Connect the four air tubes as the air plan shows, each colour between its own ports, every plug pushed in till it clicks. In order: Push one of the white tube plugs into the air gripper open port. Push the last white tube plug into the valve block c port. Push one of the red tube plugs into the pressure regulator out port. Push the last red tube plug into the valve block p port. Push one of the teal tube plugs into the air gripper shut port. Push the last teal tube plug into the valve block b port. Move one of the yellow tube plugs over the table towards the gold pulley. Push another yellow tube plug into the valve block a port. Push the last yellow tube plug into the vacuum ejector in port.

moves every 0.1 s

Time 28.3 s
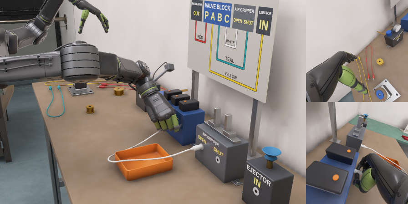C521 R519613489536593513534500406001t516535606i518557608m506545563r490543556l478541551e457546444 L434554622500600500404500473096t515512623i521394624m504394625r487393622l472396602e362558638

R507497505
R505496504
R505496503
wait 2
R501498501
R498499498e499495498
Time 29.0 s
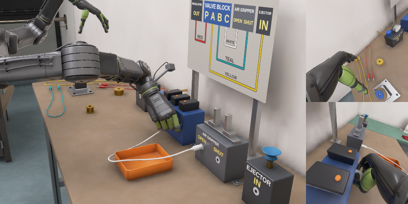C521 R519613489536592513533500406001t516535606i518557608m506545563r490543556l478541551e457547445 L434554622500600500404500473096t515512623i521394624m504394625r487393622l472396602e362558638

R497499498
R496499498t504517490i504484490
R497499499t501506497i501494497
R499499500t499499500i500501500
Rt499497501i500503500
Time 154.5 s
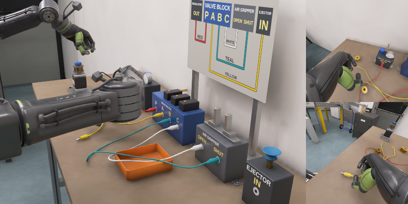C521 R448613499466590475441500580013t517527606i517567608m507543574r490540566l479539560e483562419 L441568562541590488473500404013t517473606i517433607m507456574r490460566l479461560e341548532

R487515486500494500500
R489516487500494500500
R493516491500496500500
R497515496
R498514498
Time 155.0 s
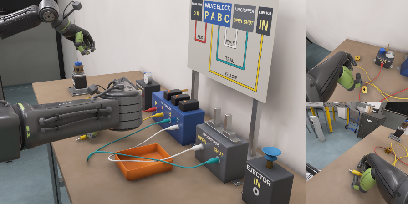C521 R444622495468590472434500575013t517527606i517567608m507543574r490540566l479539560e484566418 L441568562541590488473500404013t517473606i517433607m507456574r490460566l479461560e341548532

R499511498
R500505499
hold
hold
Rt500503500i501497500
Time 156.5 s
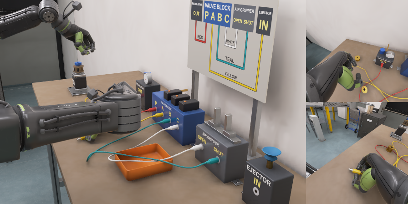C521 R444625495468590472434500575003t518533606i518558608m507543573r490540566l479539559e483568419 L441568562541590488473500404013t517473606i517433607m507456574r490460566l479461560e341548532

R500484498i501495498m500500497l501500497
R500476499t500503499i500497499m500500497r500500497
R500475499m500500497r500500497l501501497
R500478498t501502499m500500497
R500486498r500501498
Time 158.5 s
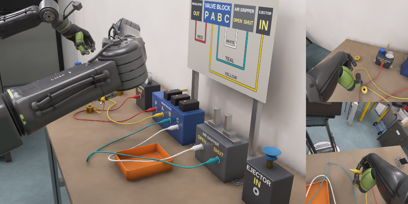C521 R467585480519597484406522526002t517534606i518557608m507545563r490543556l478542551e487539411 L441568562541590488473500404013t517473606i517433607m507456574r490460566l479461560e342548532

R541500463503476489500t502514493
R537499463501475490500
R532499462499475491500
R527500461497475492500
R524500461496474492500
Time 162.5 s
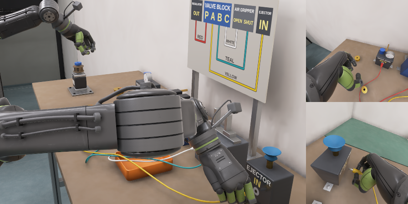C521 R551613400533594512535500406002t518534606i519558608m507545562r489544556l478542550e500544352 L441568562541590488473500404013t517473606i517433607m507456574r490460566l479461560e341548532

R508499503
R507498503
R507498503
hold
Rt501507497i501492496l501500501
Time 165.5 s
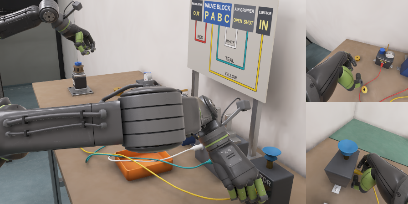C521 R557613403533594512535500406014t517527606i517567607m506544571r490541561l479540557e501545357 L441568562541590488473500404013t517473606i517433607m507456574r490460566l479461560e341548532

R498498499m500499504l500500502
R493496496r500500502l500500502
R486494493r500500502l501499502
R484494492r500500502
R485494492r500500502
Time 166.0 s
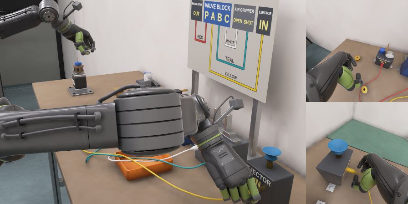C521 R552611401533593512536500407013t517527606i517567607m506544574r490541564l479539559e500544353 L441568562541590488473500404013t517473606i517433607m507456574r490460566l479461560e341548532

R491496495
Rr500499501
Rr500499501
hold
R498498499
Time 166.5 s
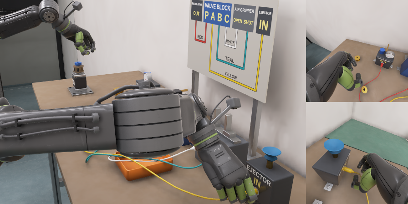C521 R550610400533594512535500406013t517527606i517567607m506544574r490540566l479539560e499543351 L441568562541590488473500404013t517473606i517433607m507456574r490460566l479461560e341548532

R495492497
R491486494
R486480492
R482476491
R476471489
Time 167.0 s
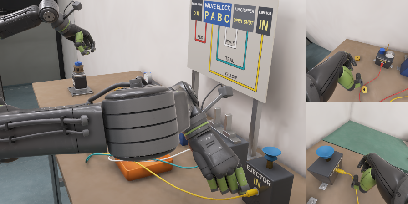C521 R543601397533593512536500407013t517527606i517567607m506544574r490540566l479539560e497540345 L441568562541590488473500404013t517473606i517433607m507456574r490460566l479461560e341548532

R472469487e491489482
R469468486e490489481
R468468485e489490481
R468468485e490494483
R468468485e489491484
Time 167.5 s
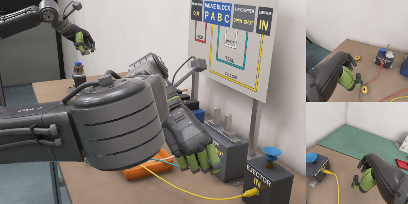C521 R526584389534593513536500407013t517527606i517567607m506544574r490540566l479539560e492536334 L441568562541590488473500404013t517473606i517433607m507456574r490460566l479461560e341548532

R470470486e486481486
R473473487e483474489
R480479490e486479493
R486486493e490485496
R493494497
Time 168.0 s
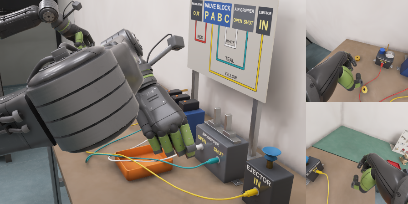C521 R515573384533593512536500407013t517527606i517567607m506544574r490540566l479539560e484526328 L441568562541590488473500404013t517473606i517433607m507456574r490460566l479461560e341548532

hold
R500499499
hold
hold
hold
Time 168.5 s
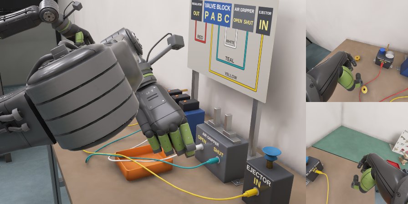C521 R515573384533594512536500407013t517527606i517567607m506544574r490540566l479539560e484525328 L441568562541590488473500404013t517473606i517433607m507456574r490460566l479461560e341548532

hold
hold
hold
hold
hold
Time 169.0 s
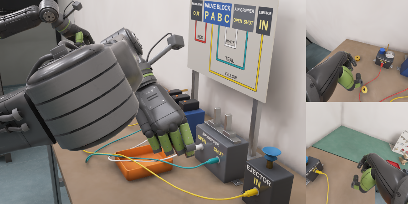C521 R515573384533594512536500407013t517527606i517567607m506544574r490540566l479539560e484525328 L441568562541590488473500404013t517473606i517433607m507456574r490460566l479461560e341548532

hold
hold
hold
hold
hold
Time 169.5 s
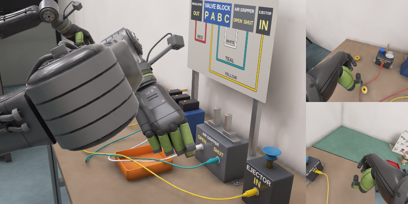C521 R515573384533594512536500407013t517527606i517567607m506544574r490540566l479539560e484525328 L441568562541590488473500404013t517473606i517433607m507456574r490460566l479461560e341548532

done
